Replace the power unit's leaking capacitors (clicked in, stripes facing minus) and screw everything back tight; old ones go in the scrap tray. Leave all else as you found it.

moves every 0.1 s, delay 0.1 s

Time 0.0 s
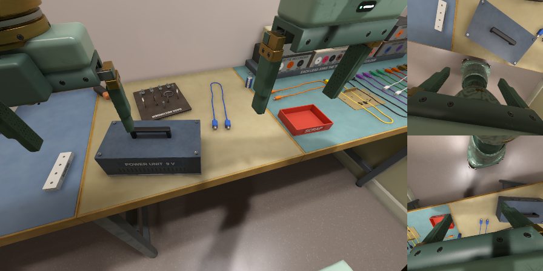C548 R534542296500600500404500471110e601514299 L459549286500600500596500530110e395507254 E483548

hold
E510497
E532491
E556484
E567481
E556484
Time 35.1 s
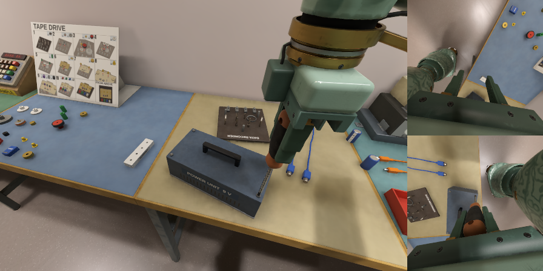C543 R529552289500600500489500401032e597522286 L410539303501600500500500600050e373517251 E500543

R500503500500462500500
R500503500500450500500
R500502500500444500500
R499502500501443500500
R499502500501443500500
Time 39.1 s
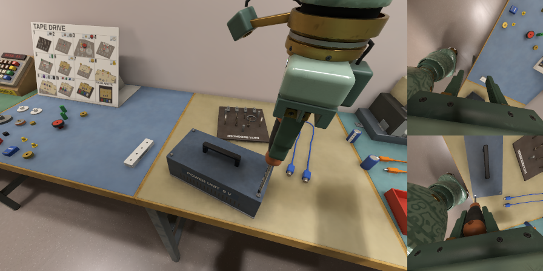C543 R528550289500600500541500591032e599509280 L410539303500600500500500600050e373517251 E500543

R501500500500556500500
R501500500500556500500
R501499500500556500500
R501499500499556500500
R501499499499556500500
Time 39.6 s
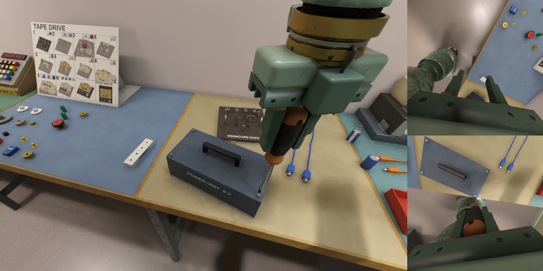C543 R528550289500600500600500503032e598512281 L410539303500600500500500600050e373517251 E500543

R501500499500556500500e499509505
R501500499500556499500
R501499499500556500500
R501499499500556500500
R501500499499554500500
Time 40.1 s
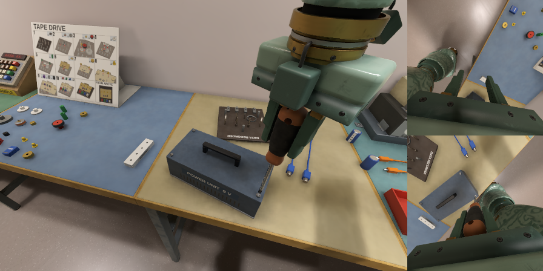C543 R529550289500600500556500417032e598516283 L410539303501600500500500600050e373517251 E500543

R500500499499544500500
R500499499500532500500
R500499498500518500500
hold
hold
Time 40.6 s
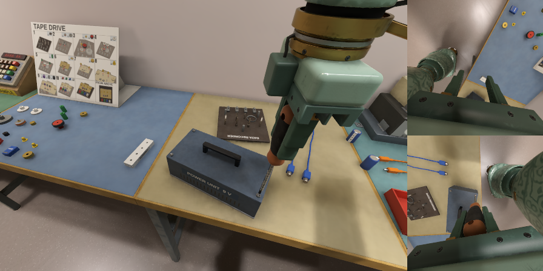C543 R529550289500600500490500401032e597519285 L410539303501600500500500600050e373517251 E500543

hold
R500501500
R500503500
R500505500
R500506500500499500500
R500505499500489500500
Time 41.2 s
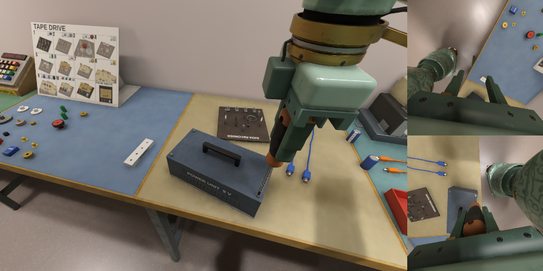C543 R529552289500600500489500401032e598520285 L410539303500600500500500600050e373517251 E500543

R500503500501477500500
R500503500500462500500
R500503501500450500500
R500503500500444500500
R500503500501444500500
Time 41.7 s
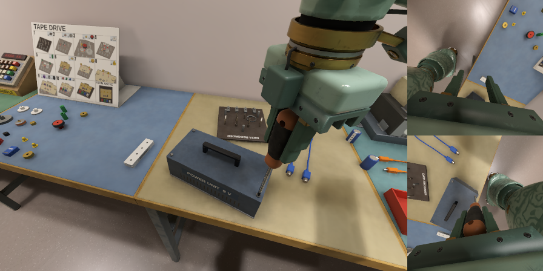C543 R529552289500600500529500404032e598518284 L410539303500600500500500600050e373517251 E500543

R499503500501444500500
R499503500501443500500
R499503500501443500500
R500503500500443500500
R500503500500443500500
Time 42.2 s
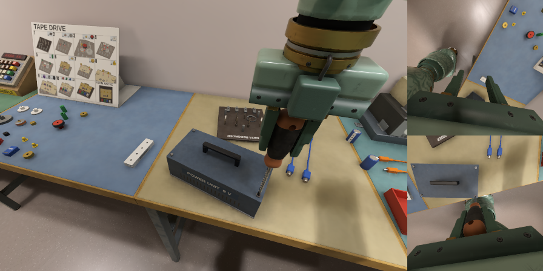C543 R528552289500600500599500483032e599514282 L410539303501600500500500600050e373517251 E500543

R500502500501443501500
R500503500501444501500
R499503500501444500500
R499503500501443500500
R500502499501443501500
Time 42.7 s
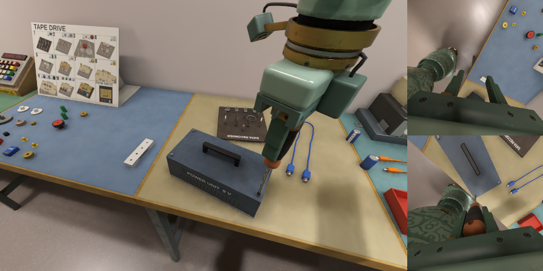C543 R528552289500600500574500567032e599511281 L410539303500600500500500600050e373517251 E500543

R500502499500443501500
R500503499500443501500
R500502499500443501500
R500502499500443501500
R500502500500443501500
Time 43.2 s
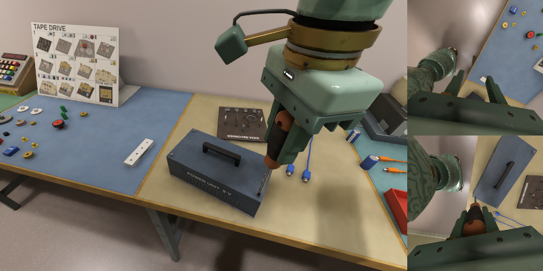C543 R528552288500600500472500596032e599508279 L410539303501600500500500600050e373517251 E500543

R500502499500443501500
R501502499500443501500
R501502499500445501500
R500502500500455501500
R500502500500467500500
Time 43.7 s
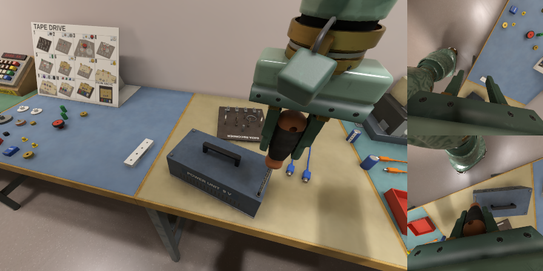C543 R529552288500600500404500528032e600507278 L410539303500600500500500600050e373517251 E500543

R500497500500481500500
R500493499500494501500
R500493499500510501500
R500496499500523500500
R499499500500538500500
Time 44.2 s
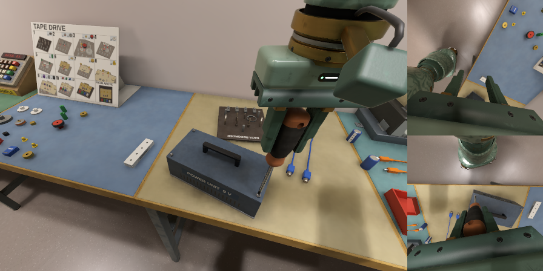C543 R529550288499600500400499504032e600506277 L410539303500600500500500600050e373517251 E500543

R499500500500549500500
R499500499500554500500
R500499499500556500500
R500499500500556500500
R499500500500556500500
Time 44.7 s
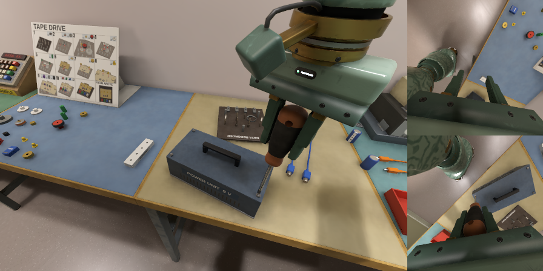C543 R528550288500600500437500577032e599507278 L410539303500600500500500600050e373517251 E500543

R499500500499556500500
R500499500500556500500
R500499500500556500500
R500500500500555500500
R500500500500555500500
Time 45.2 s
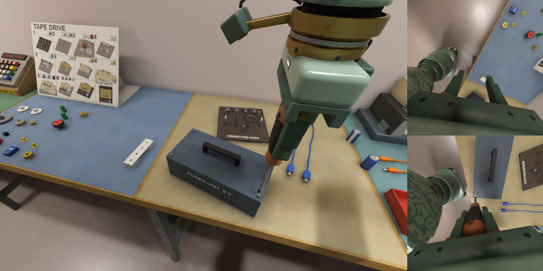C543 R528550289500600500532500595032e599509279 L410539303500600500500500600050e373517251 E500543

R501499500500556500500
R501499500500556500500
R501500500499556500500
R500500500499556500500
R500499500500556500500
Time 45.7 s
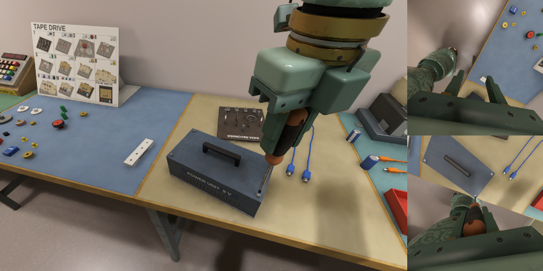C543 R528550289500600500597500524032e599511281 L410539303500600500500500600050e373517251 E500543

R501499499500556499500
R502499499500556499500
R501500499500556500500
R501500499500556500500
R501499499500556500500
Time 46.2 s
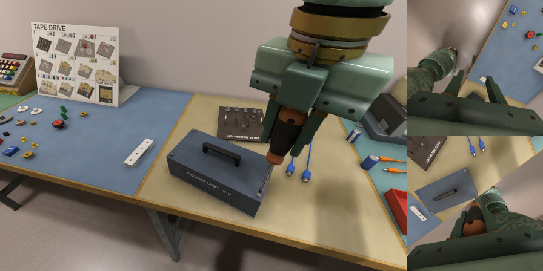C543 R529550289500600500571500430032e598514282 L410539303501600500500500600050e373517251 E500543

R501499499499554500500
R500500499499544500500
R500500499500533500500
R500499499500518500500
R500499499500506500500
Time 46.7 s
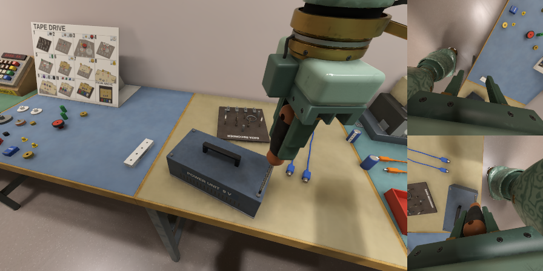C543 R529550289500600500500500400032e598517284 L410539303500600500500500600050e373517251 E500543

R500499499500501500500
hold
hold
R500501500
R500503500e498506503
R500505499e501508503
